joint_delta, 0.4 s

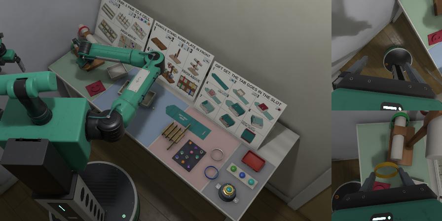R joints 87 27 -91 105 -112 69 27, 611 -4 130, 36 26 -90, 79 -60 14, 69. L joints -17 129 29 127 125 -74 48, 419 300 297, 0 0 -100, 0 -100 0, 110. Torso joints 596. Base. Camera -542 -501 1456, 53 2 -85, 2 -100 -1

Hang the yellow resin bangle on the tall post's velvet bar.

R447601541557380374576491 B500500500
